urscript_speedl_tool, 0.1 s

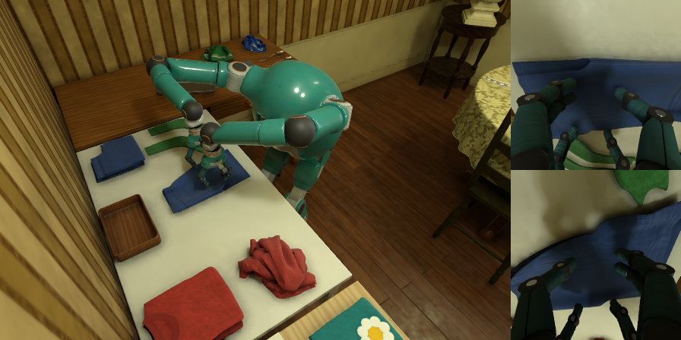R -213 915 965, 6 100 -7, 85 -1 53, 55, tips 0 -37 145, 12 36 146, -12 35 147. L -158 911 867, -5 100 8, -85 0 -53, 55, tips 0 37 145, 12 -36 146, -12 -36 146. Base. Camera 958, 0 71 71, 100 1 0

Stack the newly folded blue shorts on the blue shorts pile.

speedl(in_tool([0.005, -0.002, 0.045, 0.00, 0.00, 0.00]), a=5) # right
rq_move(143) # right
set_thumb([0.000, 0.000, 0.000]) # right
set_index([0.000, 0.000, 0.000]) # right
set_middle([0.000, 0.000, 0.000]) # right
speedl(in_tool([0.000, -0.003, 0.051, 0.00, 0.00, 0.00]), a=5) # left
rq_move(143) # left
set_thumb([0.000, 0.000, 0.000]) # left
set_index([0.000, 0.000, 0.000]) # left
set_middle([0.000, 0.000, 0.000]) # left
set_base([0.000, 0.000, 0.00])
